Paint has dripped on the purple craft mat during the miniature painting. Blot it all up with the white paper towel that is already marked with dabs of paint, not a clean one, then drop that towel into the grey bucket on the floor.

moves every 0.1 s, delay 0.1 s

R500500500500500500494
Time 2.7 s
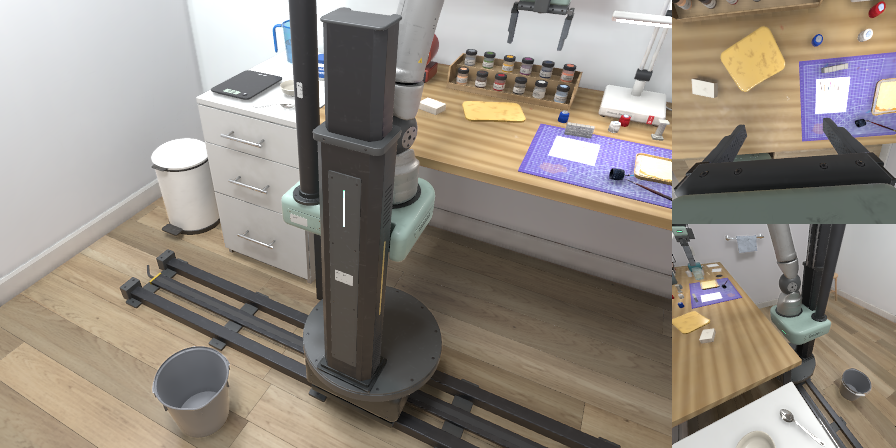C538 R626597559500600500588500452110e550530510

R504505497
R510512492500500500489
R517521486
R522528481500500500488
R527533478
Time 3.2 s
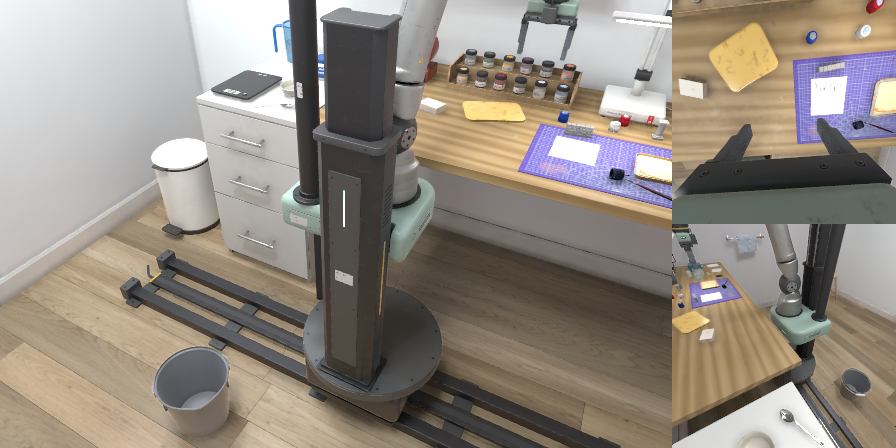C538 R633606553500600500588500452081e554531511

R529534476500501500488
R529535476
R529535478500500499488
R531535479500500499500
R532534479500500500488
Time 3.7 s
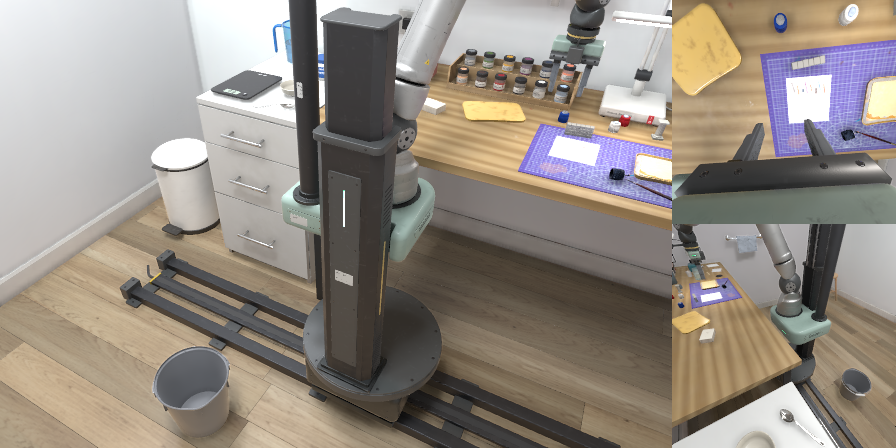C538 R649626541500600500588500452057e568537516

R533534479
R533535480500501499495
R527536484
R519537489
R511532494
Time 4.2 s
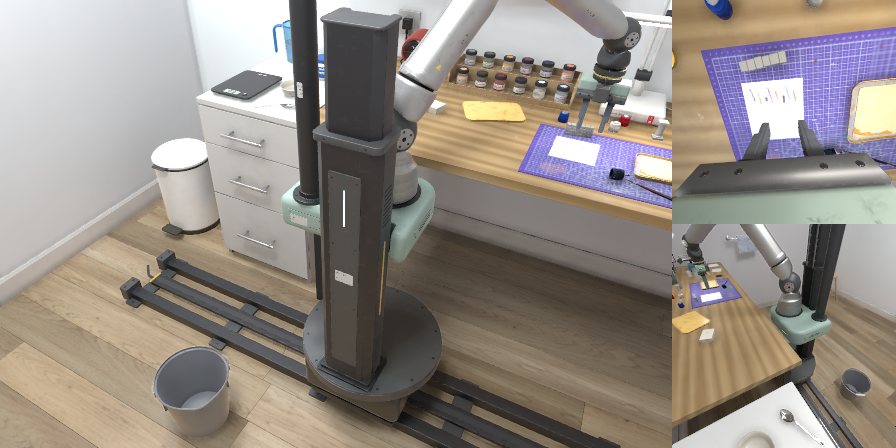C538 R665646531500600500587500451040e585547518

R504523498
R500513500
R500506500
hold
hold
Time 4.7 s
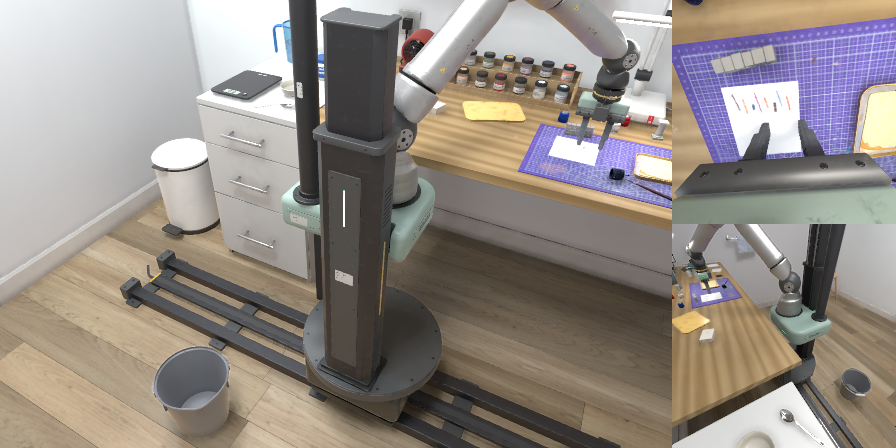C538 R666653531500600500587500451040e588549519

hold
R500505500
R499510499500501500500
R499511499
R500508500500501500500
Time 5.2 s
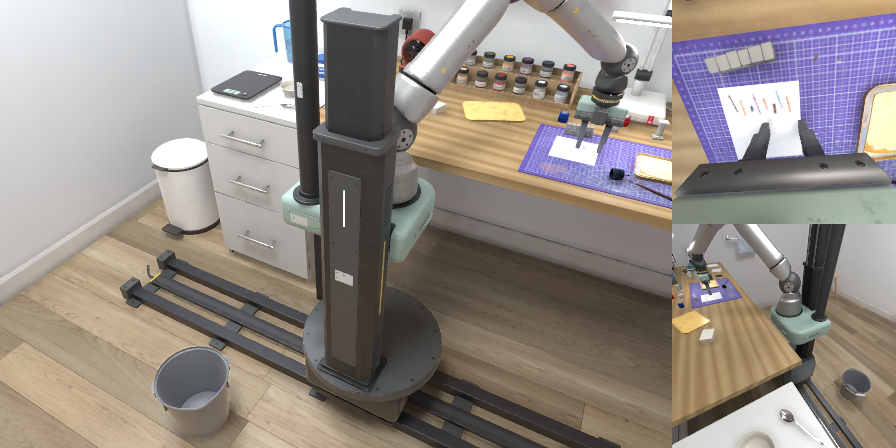C538 R666656530500600500587500450040e589550519

R501507500
R500506500
R500505500
R500505500500500500490
R500505500500500500490
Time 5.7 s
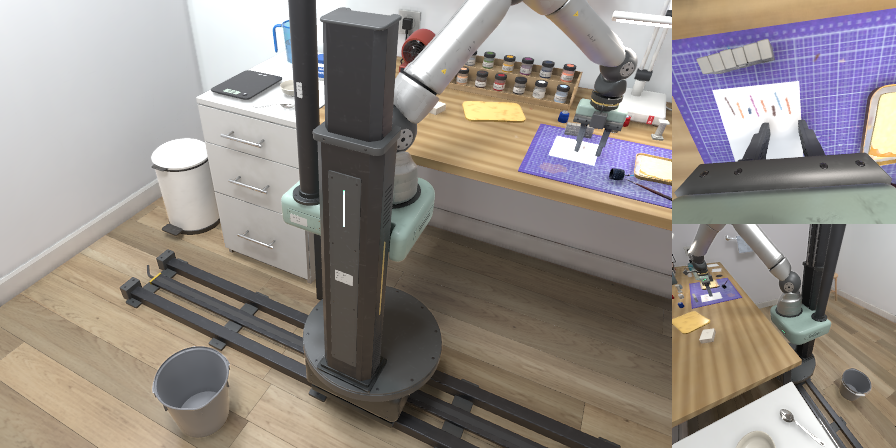C538 R666658530500600500586500450030e590551519

R500505500500500500494
R500505500500499500500
R500505500500499500490
R500505500500499500493
R500505500499499500490
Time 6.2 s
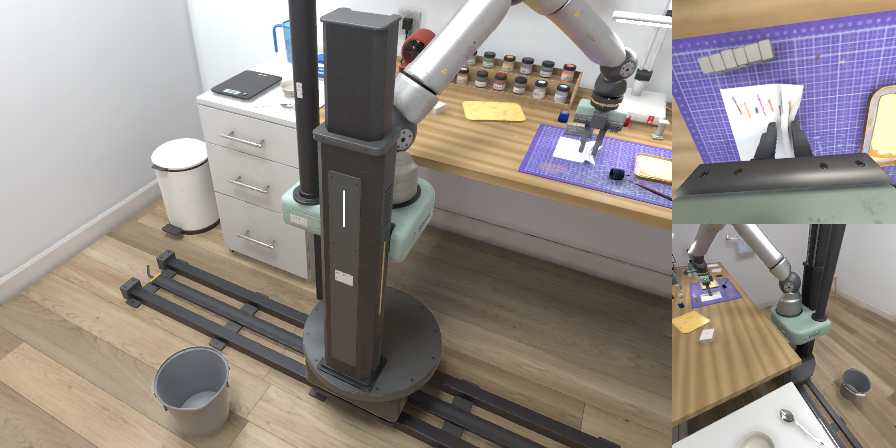C538 R666658530500600500587500451018e590551519

hold
R499505500500499500496
hold
R500505499500499500495
hold
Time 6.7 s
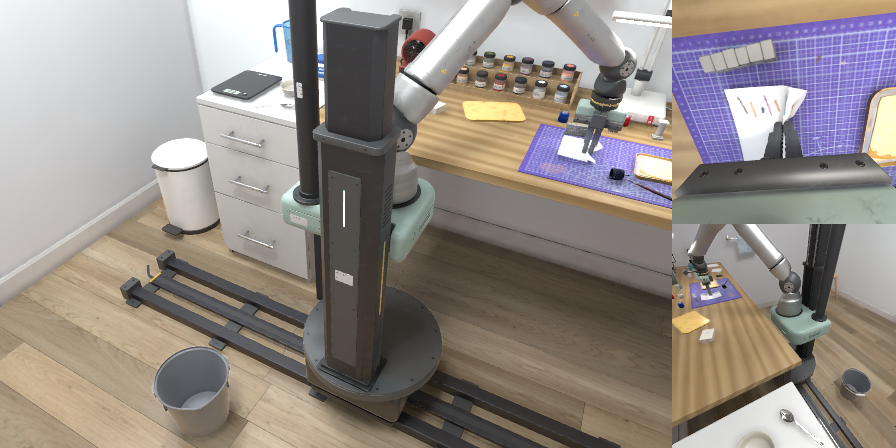C538 R666658531500600500588500452002e590551519

hold
hold
R500505500500499500500
hold
hold
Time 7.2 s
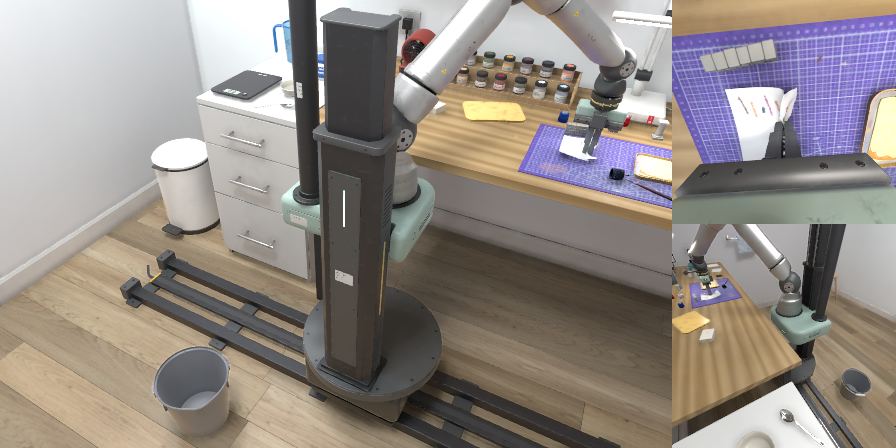C538 R666658531500600500588500453002e590551519

R496495498500498500507
R492484496500497500500
R489471495500495500500
R486465494500494501500
R480466492500493501500
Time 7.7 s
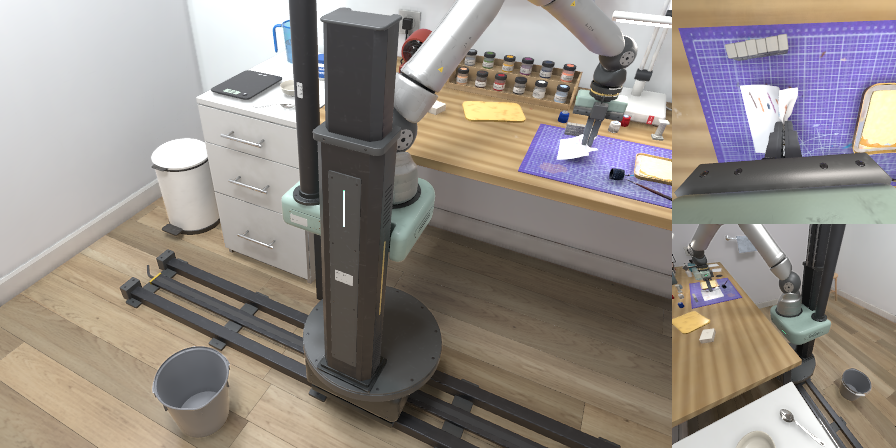C538 R661647529500600500591500459002e583545515

R474472489499492500500
R465484485500492500500
R458496482500492500500
R462506482500493500500
R473513484500494501500
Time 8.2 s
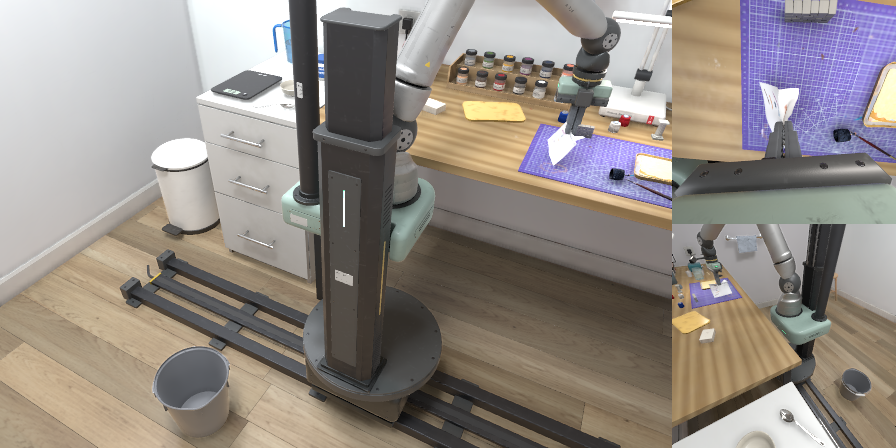C538 R642640520501600500596499473002e566534507

R492521488
R508526493
R513525496
R511520498
R508517499500499499500
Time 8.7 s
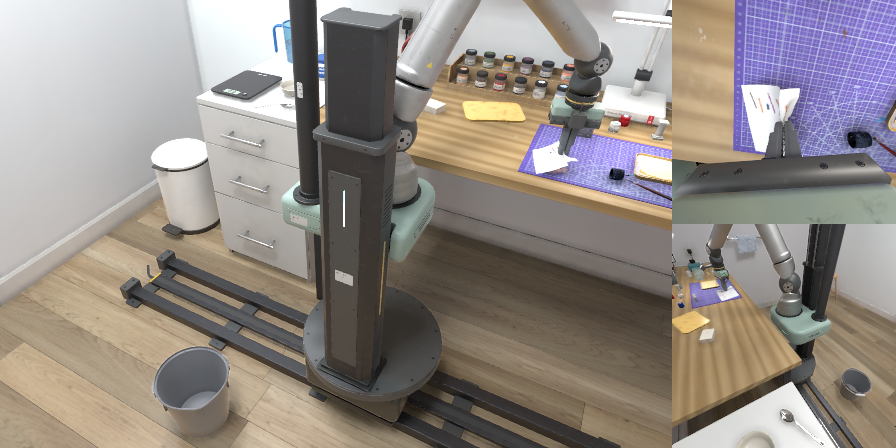C538 R644652516500600500597501476002e573538509

R506514499
R503508499
hold
hold
hold
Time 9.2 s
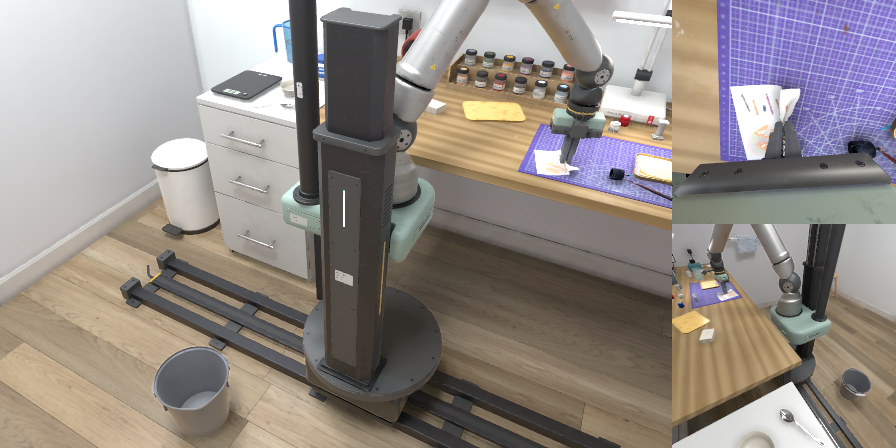C538 R645656516500600500597500477002e576539509

hold
hold
hold
hold
hold
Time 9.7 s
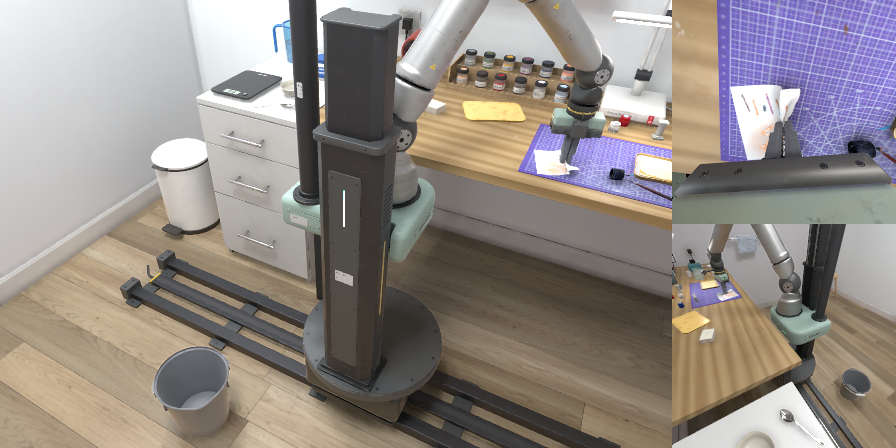C538 R645656516500600500597500477002e576539509

hold
hold
R499499500
R494492501
R489485503
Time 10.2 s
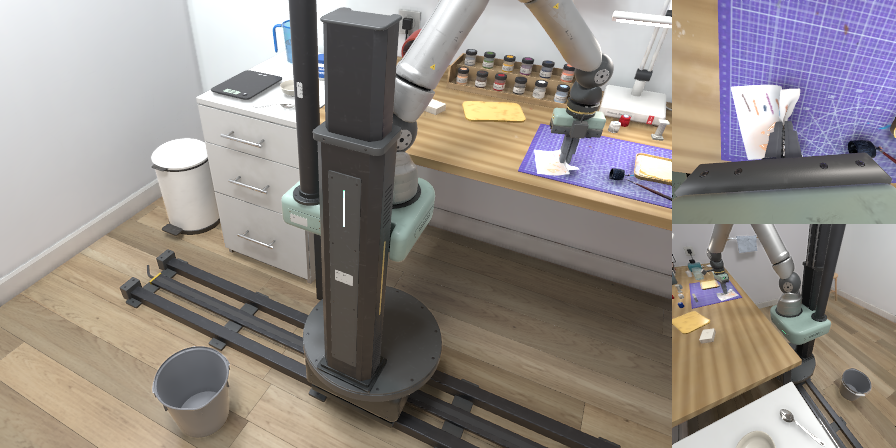C538 R644655516500600500597500477002e575538509

R485480504
R482477504
R481475504
R480476503
R478480497
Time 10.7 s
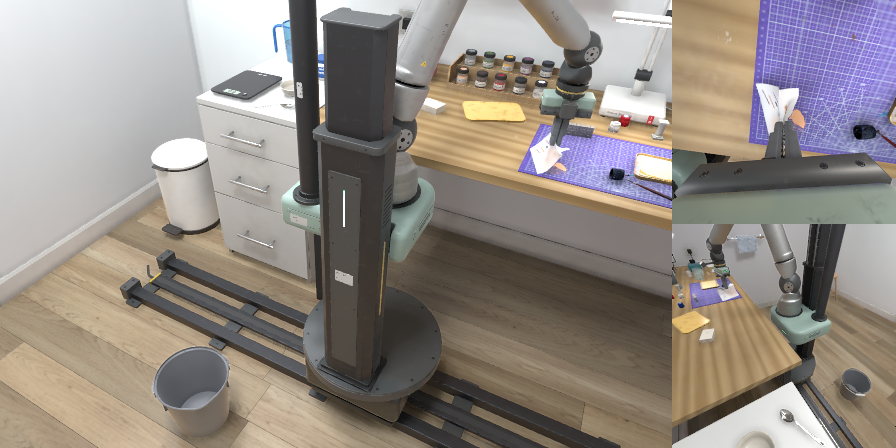C538 R635642518501600500597500477002e561532505

R474484491
R472489484
R473494481
R480497484
R486498489
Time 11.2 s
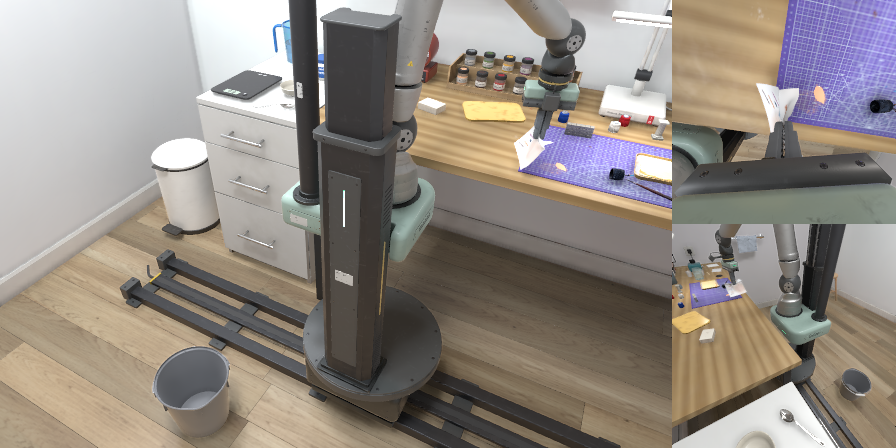C538 R621636510501600501597500477002e546528498

R493499494
R498499498
R500500500
hold
R500500500
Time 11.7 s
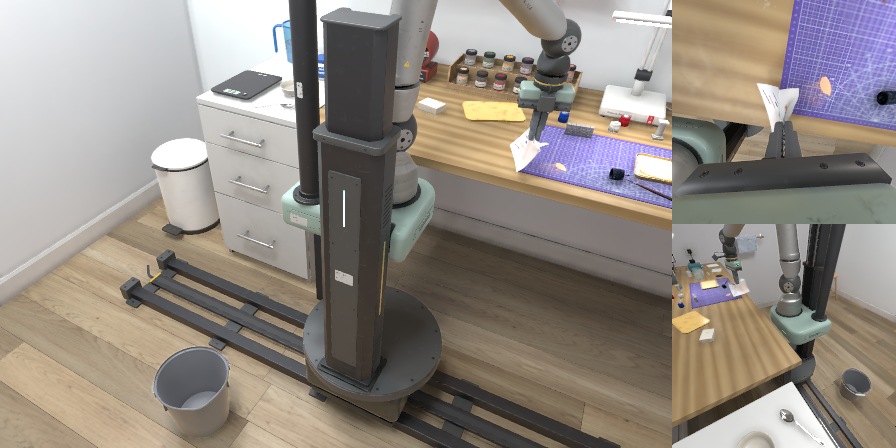C538 R619636509500600500597500477002e544528497

hold
hold
hold
hold
hold
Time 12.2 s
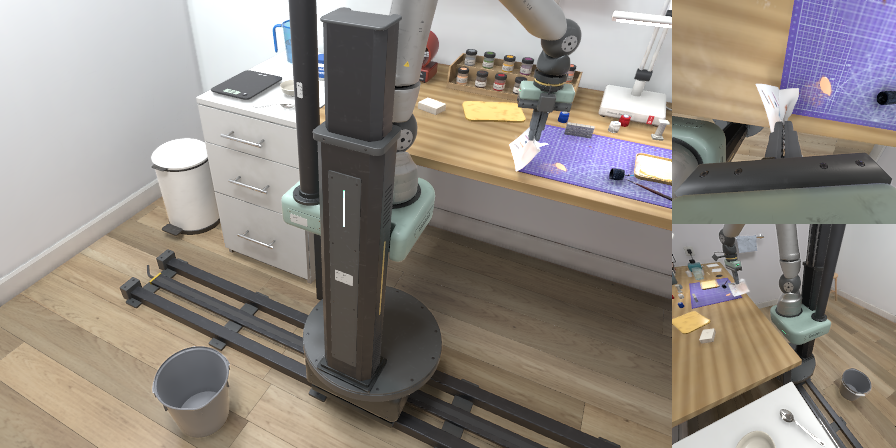C538 R619636508500600500597500477002e544528497

hold
hold
hold
R510502498
R521505497
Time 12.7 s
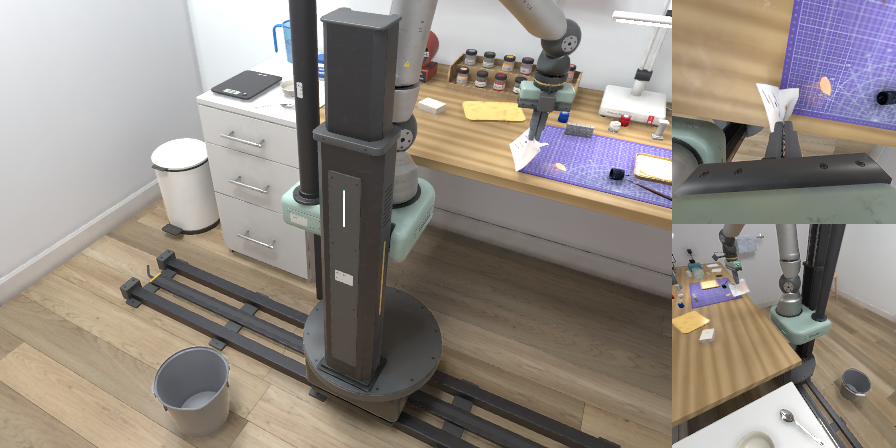C538 R620636508500600500597500477002e545528498

R530508496
R535510494
R533515494
R528518495
R524521494
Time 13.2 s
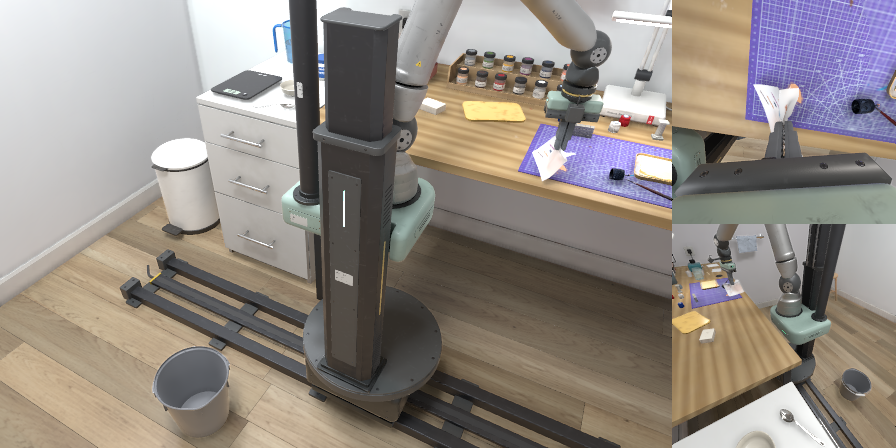C538 R636642506500600500597500477002e560532502

R522523495
R520522495
R518520496
R513516496
R509511497
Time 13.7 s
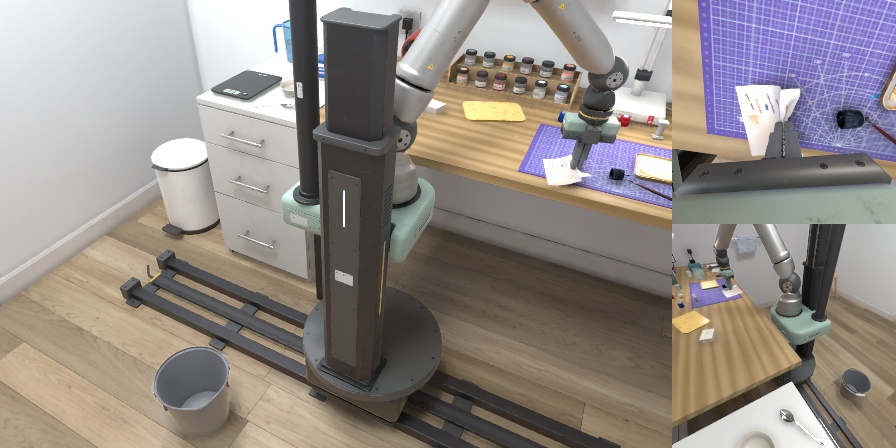C538 R648655503500600500597500477002e577539505

R504505499
hold
hold
R500500500
hold
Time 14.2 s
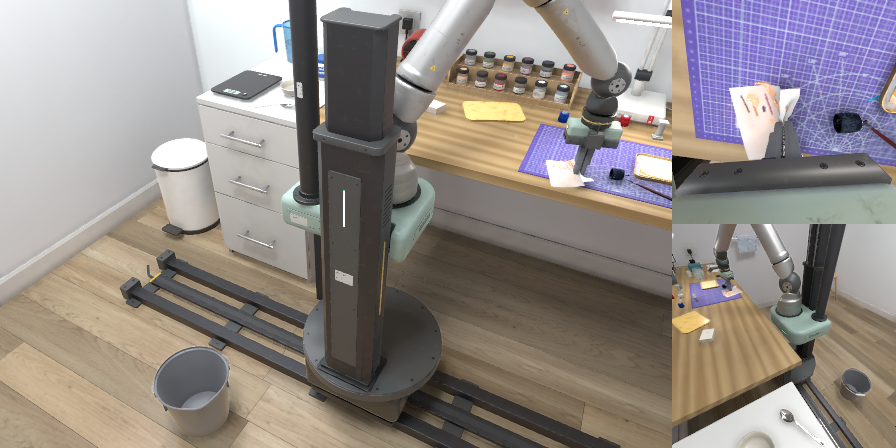C538 R649656503500600500597500477002e579540506

hold
hold
hold
hold
hold
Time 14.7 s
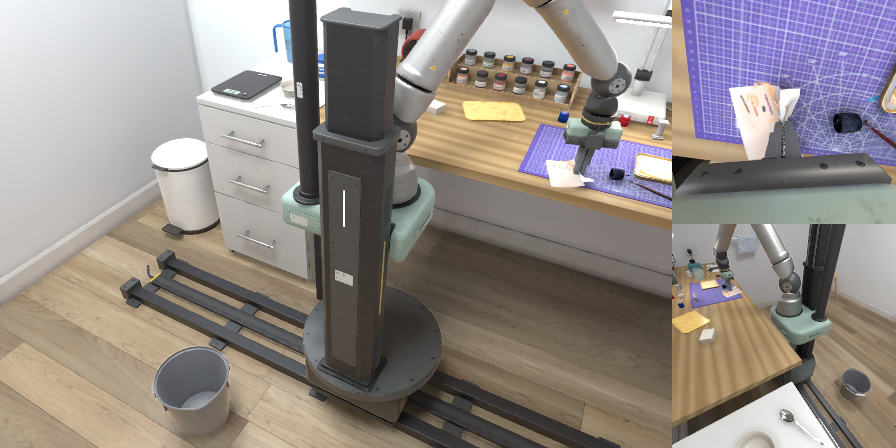C538 R649656503500600500597500477002e579540506

hold
hold
hold
hold
hold
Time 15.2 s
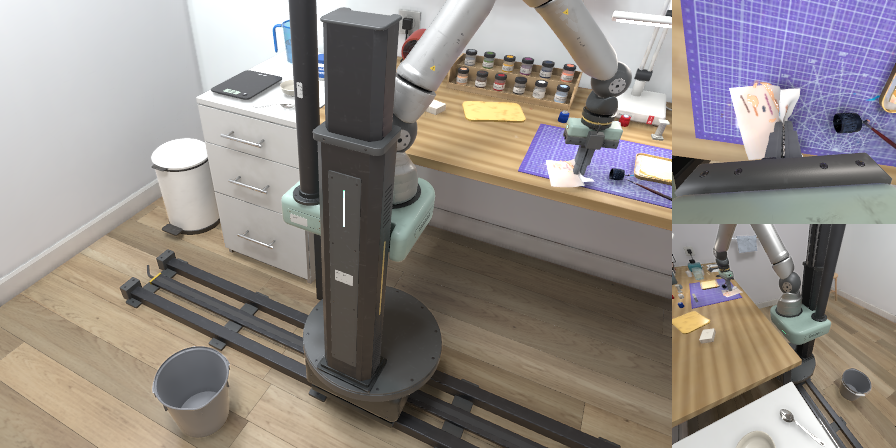C538 R649656503500600500597500477002e579540506

R499499500
R494492502
R489484503
R485479504
R482477504
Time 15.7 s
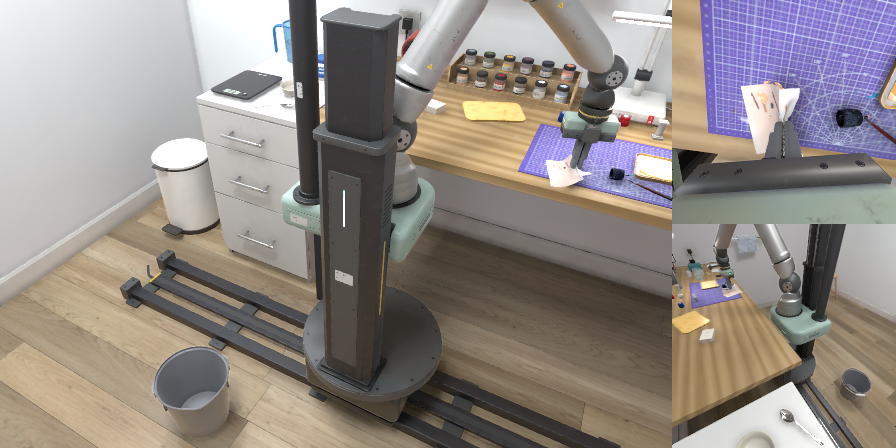C538 R645650504501600500597500477002e572537505

R480476504
R480476505
R476480505
R471484506
R467489506
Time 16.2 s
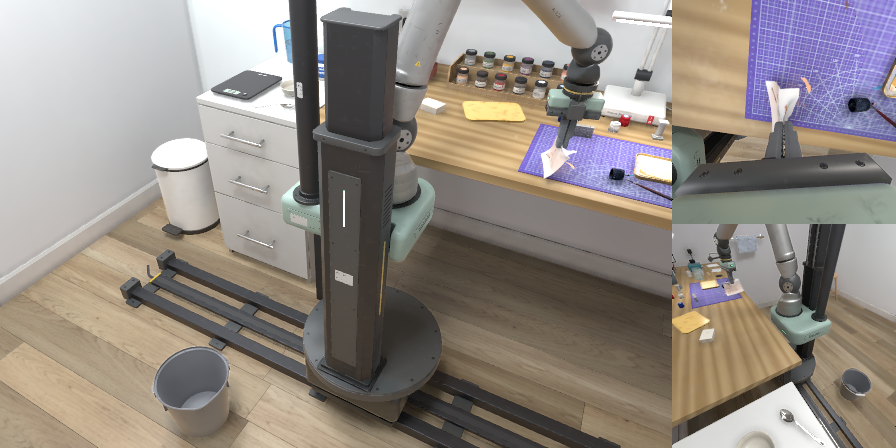C538 R632638506501600500597499477002e555530501

R466494506
R473497505
R482498503
R491499501
hold
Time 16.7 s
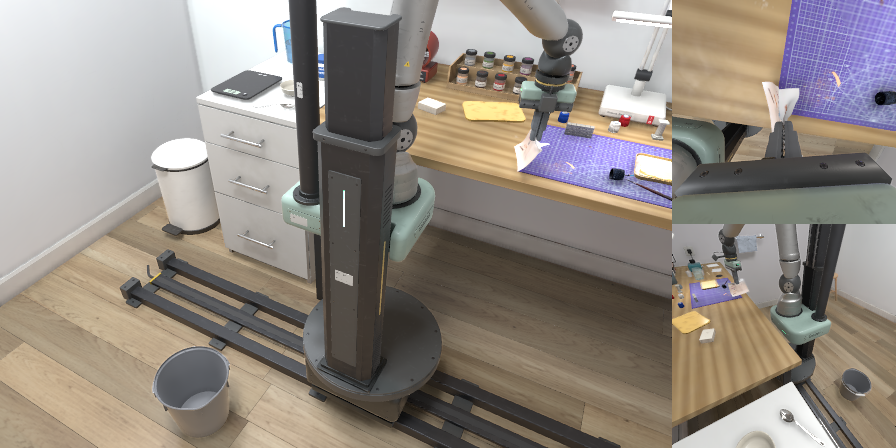C538 R619636508500600500597500477002e544528497

R500500500
hold
hold
hold
hold
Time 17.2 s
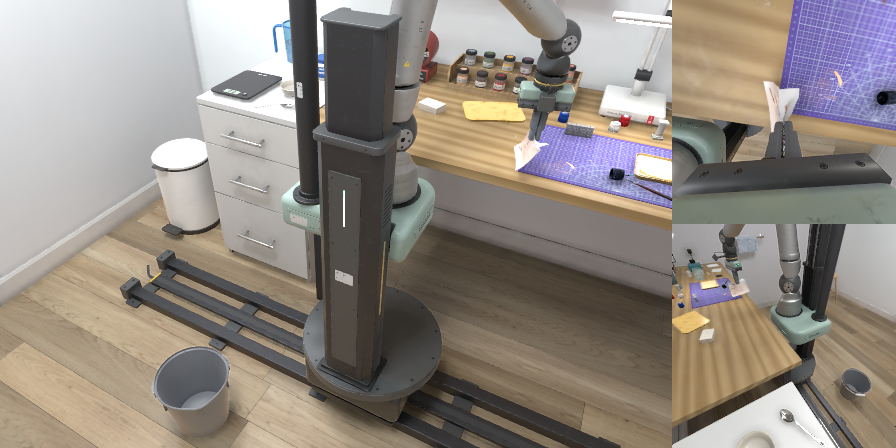C538 R619636508500600500597500477002e544528497

hold
hold
R501501503500497501500
R502503505501493501500
R504504507503489501500
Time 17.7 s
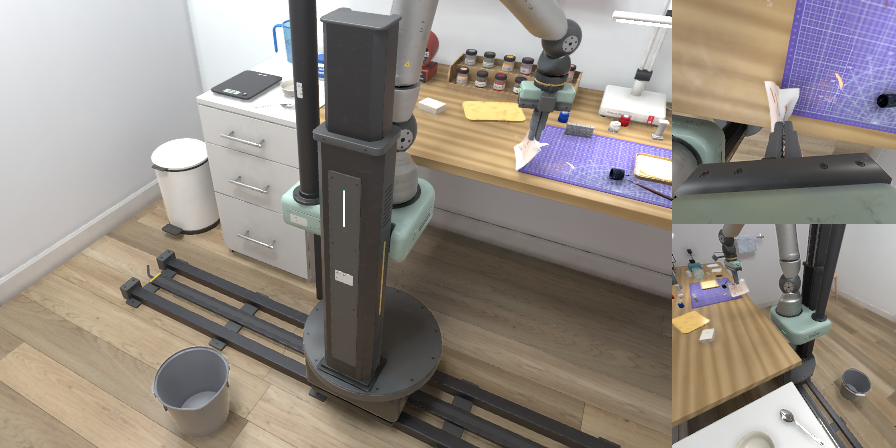C538 R619637510499600501598501482002e545528498

R505505508504487501500
R505507509504486502500
R505508508504485502500
R507511507506488503500
R509514507508492505500
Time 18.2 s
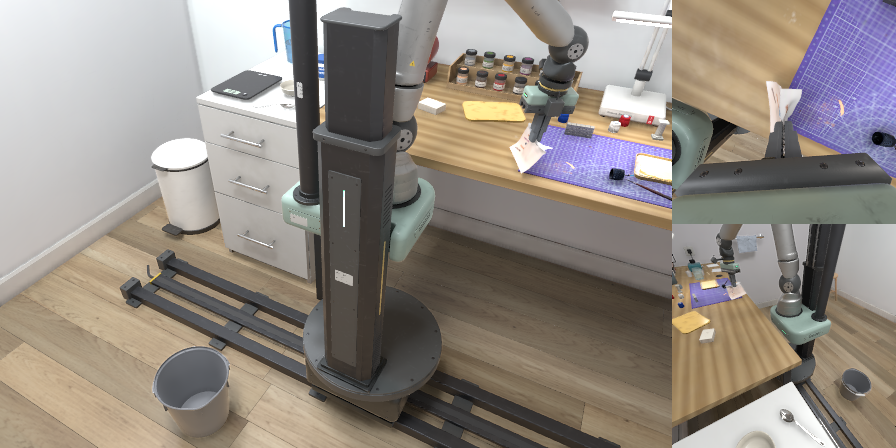C538 R622640514495600507600505506002e551529500

R510517505509493507500
R510518503510493508500
R511519502510494507500
R510518501509495507500
R508515501508495506500
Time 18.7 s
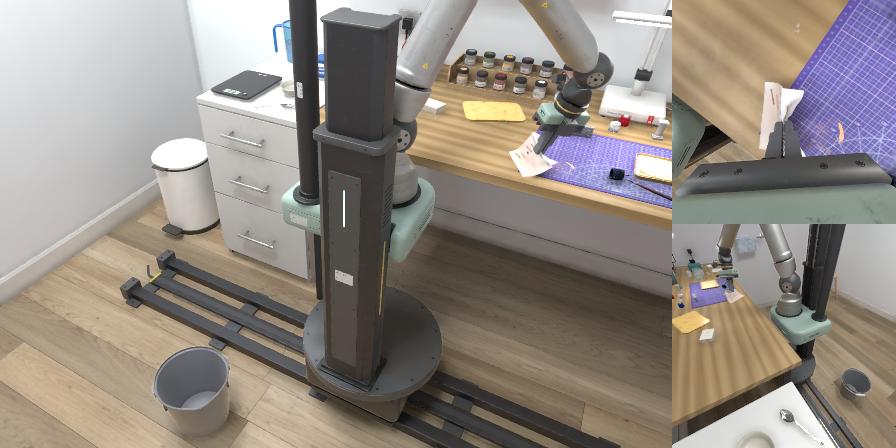C538 R628651516478594524596517522002e572536503

R507512501506496504500
R506510501503498502500
R505509500
R505505501
R506502501
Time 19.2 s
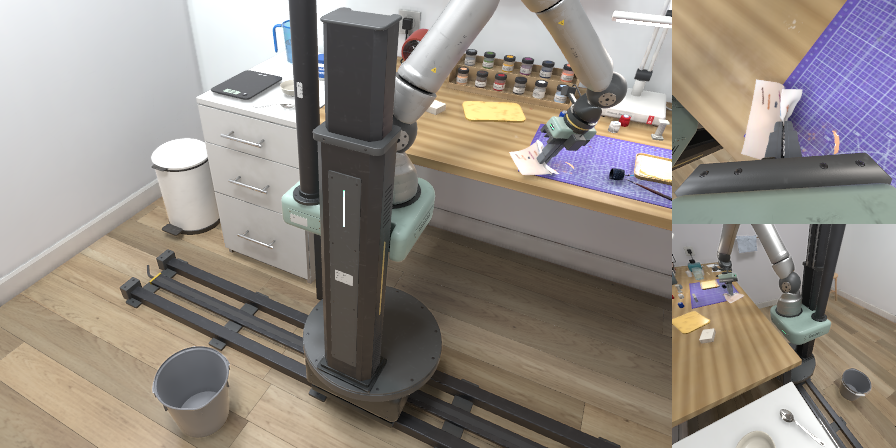C538 R631656516473592529594519527002e581541502

R506500501
R506500501
R505500502
R505500502
R505500501
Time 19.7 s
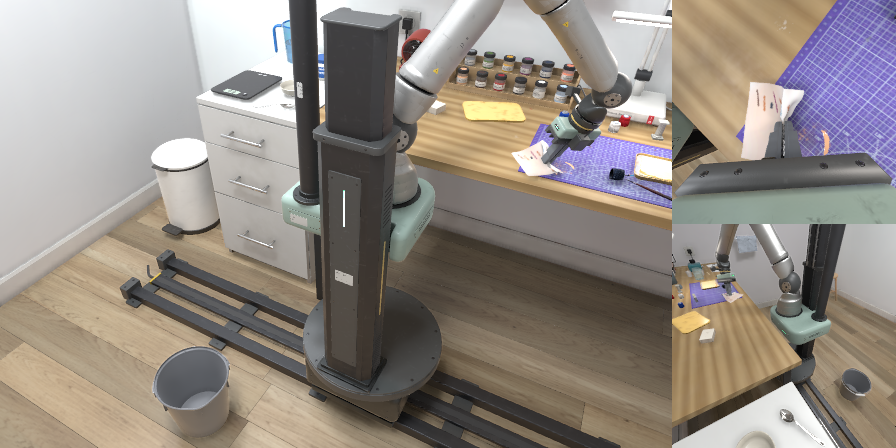C538 R635656517473592529594519526002e583542503

R506500501
R506500501
R505500501
R506500501
R506500501
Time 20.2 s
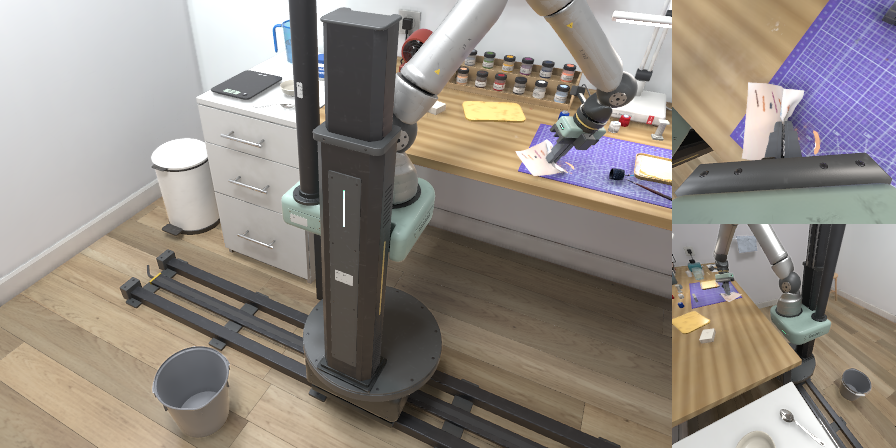C538 R638656518473592529594519527002e585544503

R505500501
R505500501
R506500501
R506500501
R505500501
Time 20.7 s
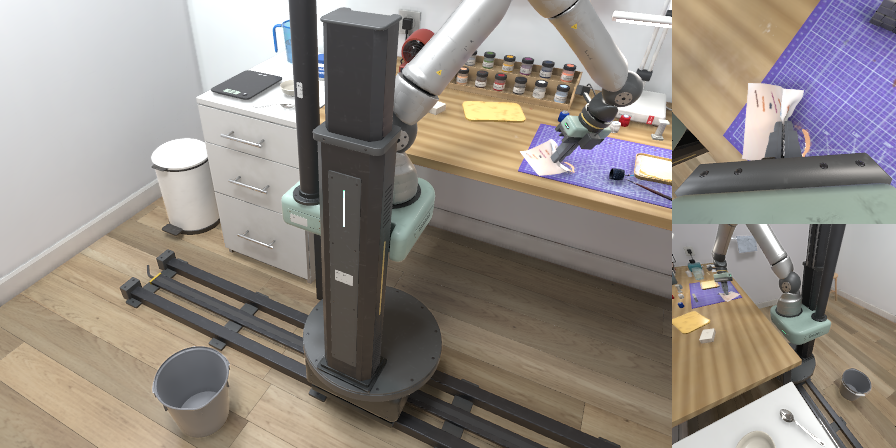C538 R641656518473592529594519526002e587545504

R506500502
R506500502
R505500501
R506500501
R506500501
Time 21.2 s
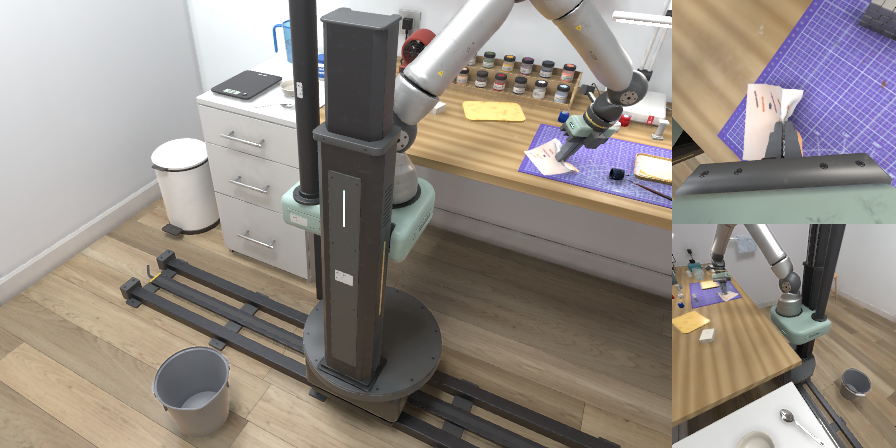C538 R644656519473592529594519526002e589546504

R505500501
R505500501
R506500501
R506500501
hold
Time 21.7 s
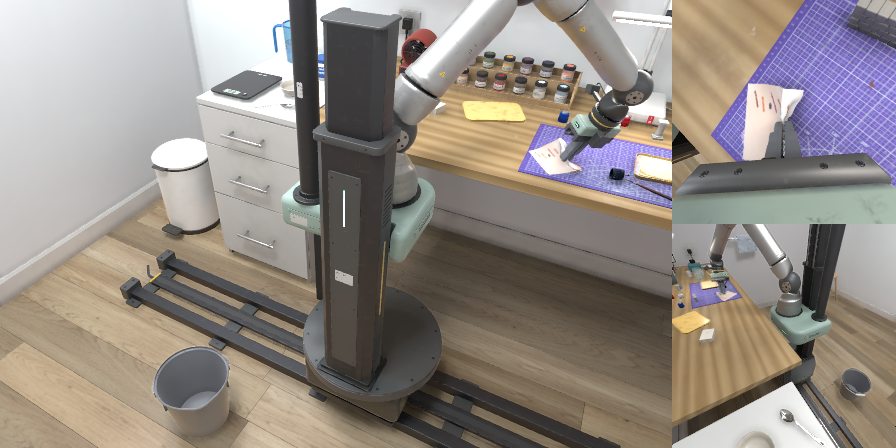C538 R647656520473592529594519527002e591548504

hold
hold
hold
hold
hold
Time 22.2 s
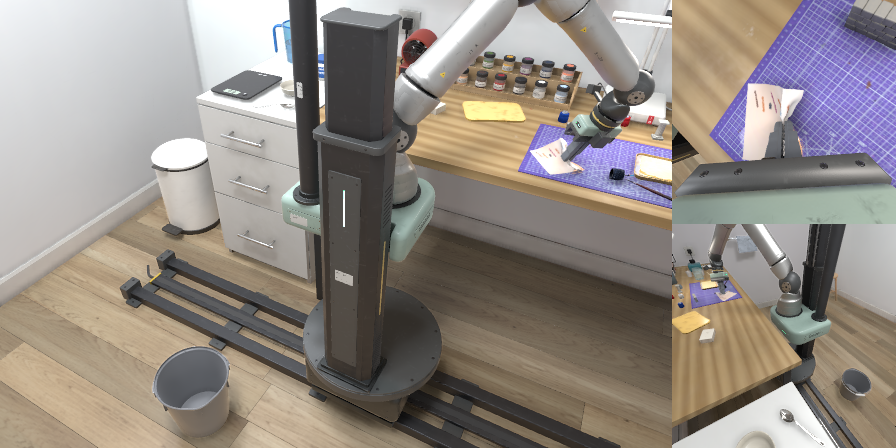C538 R647656520473592529594519526002e591548504

hold
hold
hold
hold
hold
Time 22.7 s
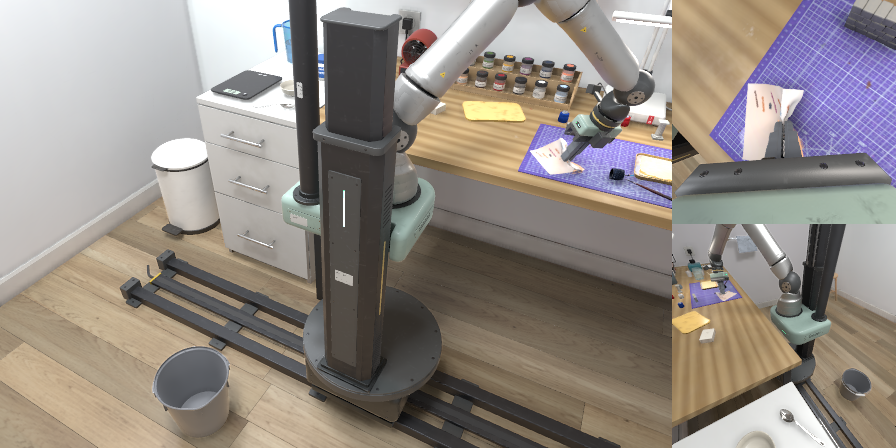C538 R647656520473592529594519526002e591548504

hold
R499499500
R496494499498503499500
R491488497496505498500
R487483496494507497500
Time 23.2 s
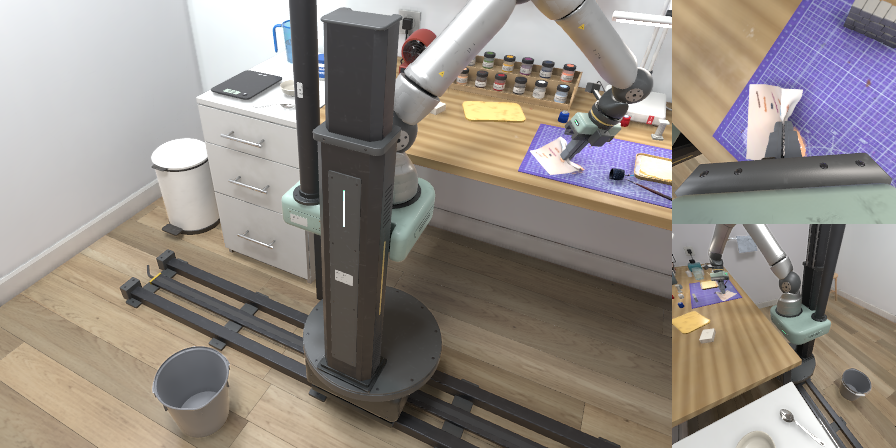C538 R645654519476593527596518522002e587545505

R485480495493509496500
R483478496493509496500
R483479495493509497500
R483480494493509497500
R482482494493509496500
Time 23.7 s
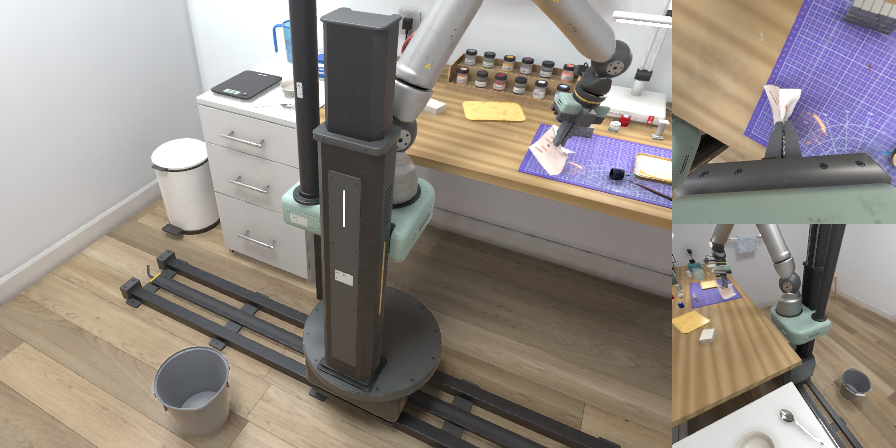C538 R636642516487598518599513503002e568535505

R478486492492510496500
R474489489491511496500
R473493488491511496500
R474496488492510496500
R480497490494507497500
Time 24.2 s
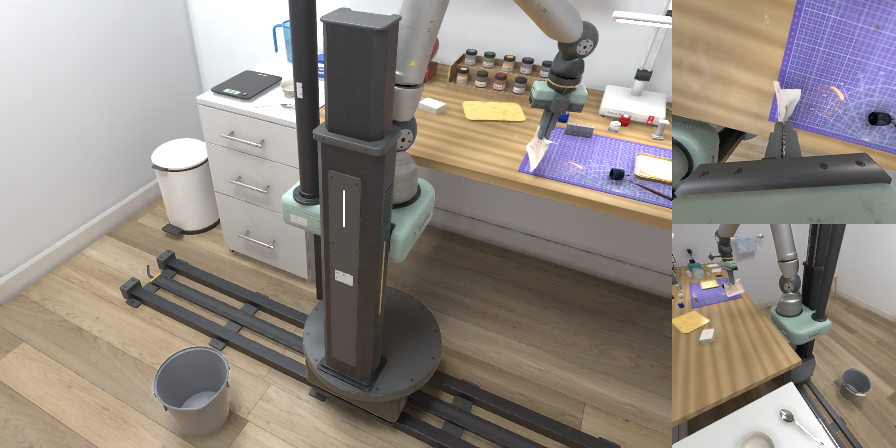C538 R623637510498600503598503481002e549529500

R487498494496505498500
R494500497498503499500
R497500499
hold
hold
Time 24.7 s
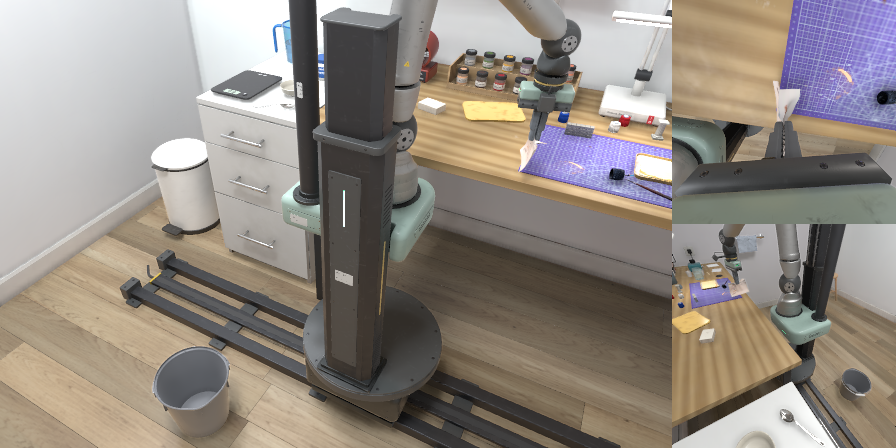C538 R619636508500600500597500477002e544528498

hold
hold
hold
hold
hold
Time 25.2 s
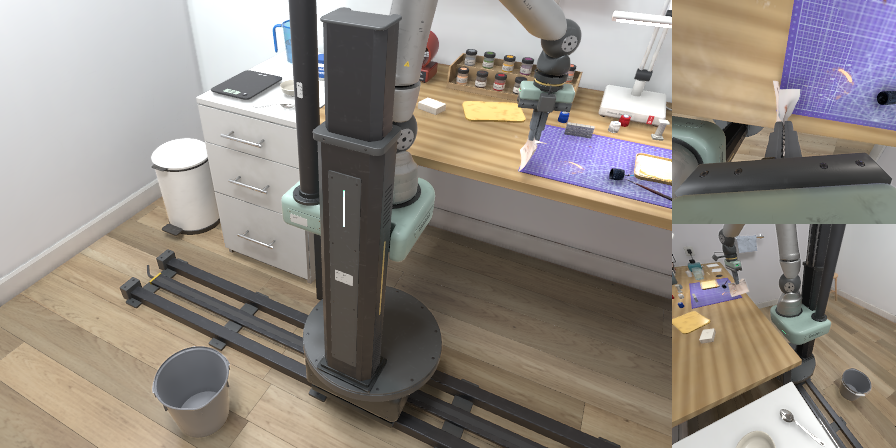C538 R619636509500600500597500477002e544528498

hold
R506500498499497501500
R513500495498493501500
R519501493496490502500
R524501492495487502500
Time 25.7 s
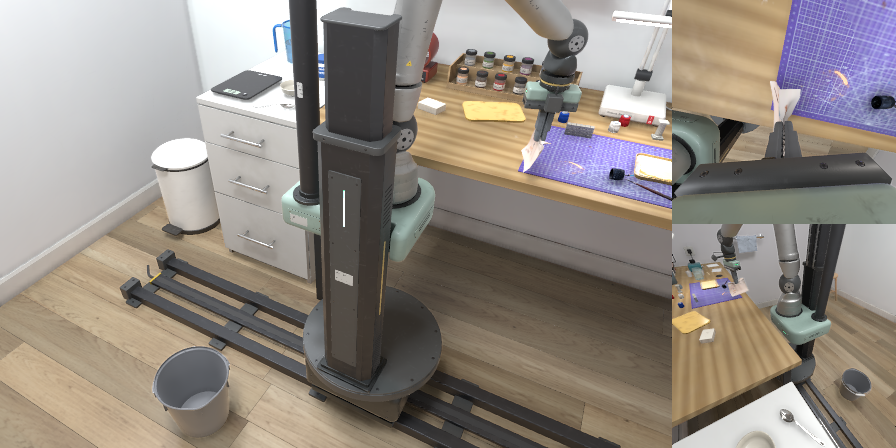C538 R624636507498600497599501486002e549529500

R527502491495486502500
R528501490495485502500
R528502491494484502500
R527504493494485502500
R525507495493488502500
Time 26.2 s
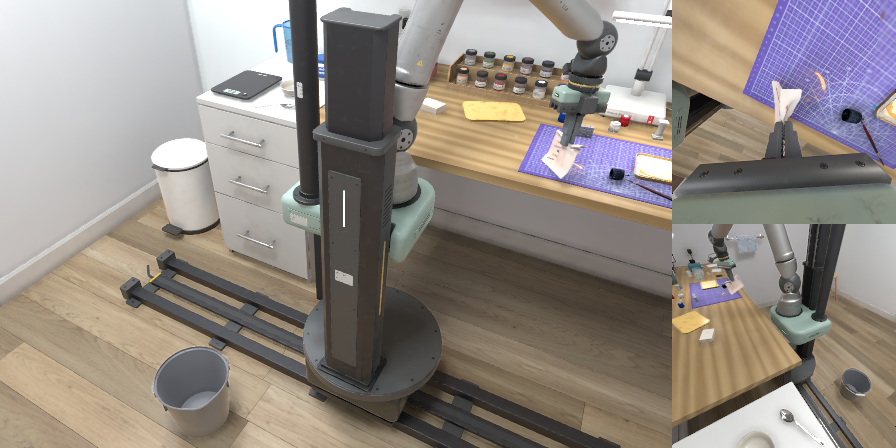C538 R638637502496599486599506512002e561532505

R522510498491491502500
R518514502489493501500
R516517504487495501500
R516518505487496501500
R515518505487496501500
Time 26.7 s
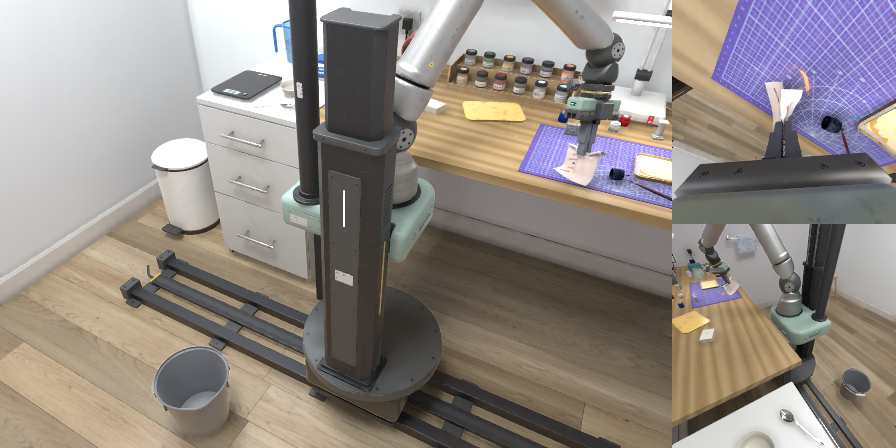C538 R650646503496593464596514525002e577541516

R512516504489496501500
R509514504492497501500
R505512502
R504511502
R504511501
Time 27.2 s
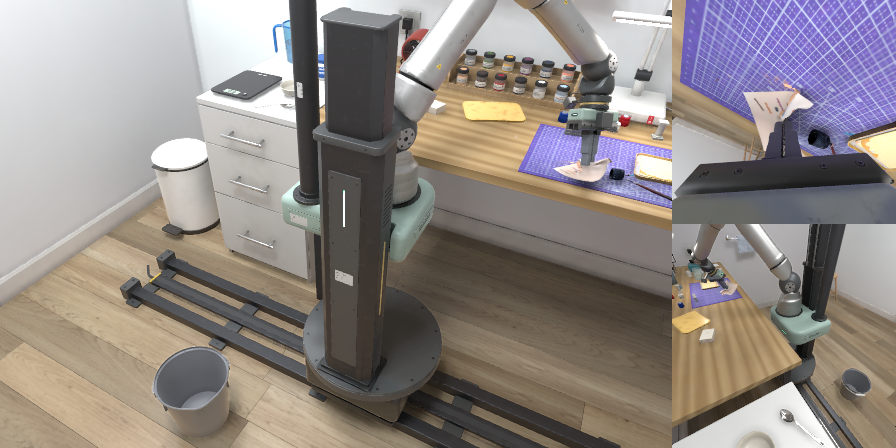C538 R654653505496588453595518527002e584548524

R503511501
hold
R500501500
Re499501504
hold
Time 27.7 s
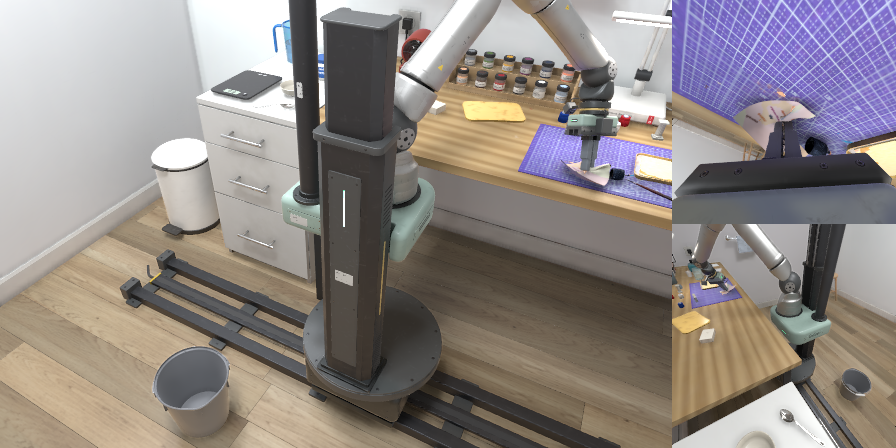C538 R655656505496588453595518527002e586550524

hold
hold
hold
hold
hold
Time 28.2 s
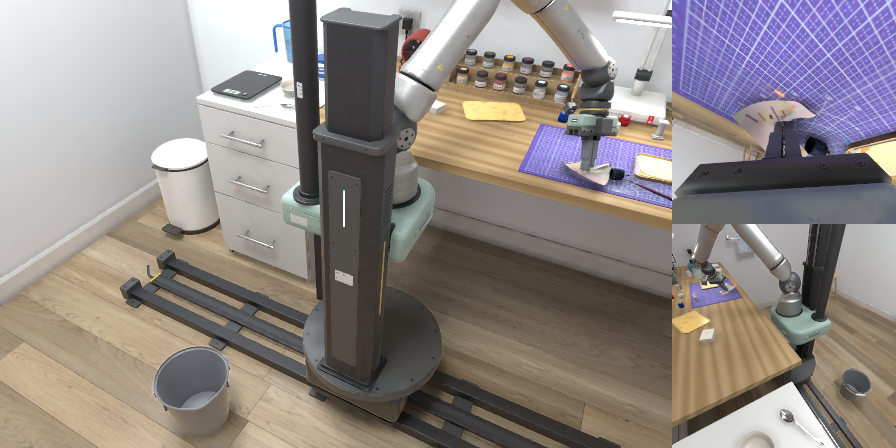C538 R655656505496588453595518527002e585550525

hold
hold
hold
hold
hold
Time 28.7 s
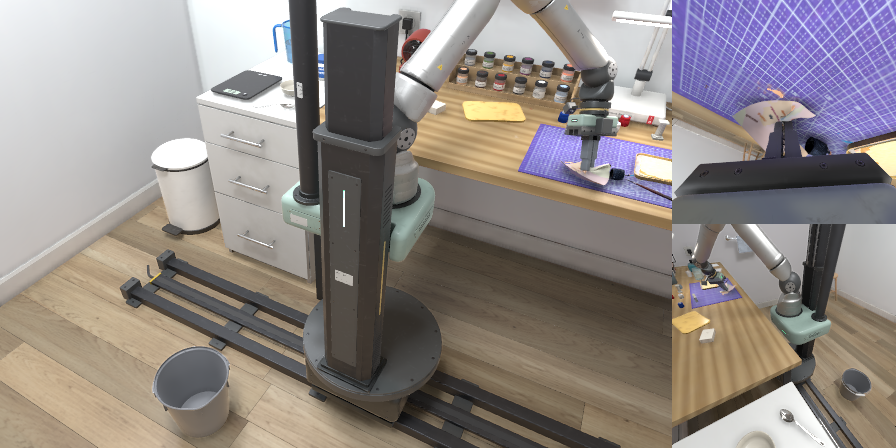C538 R655656505496588453595518527002e585550525

hold
hold
hold
hold
hold
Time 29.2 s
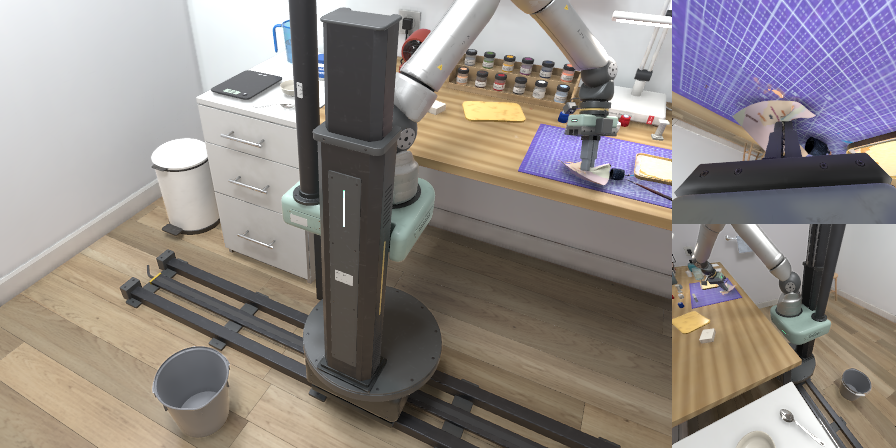C538 R655656505496588453595518527002e585550525

R499499500
R496494498502502499500
R492487496505504499500
R489481494508505498500
R487478494509507498500
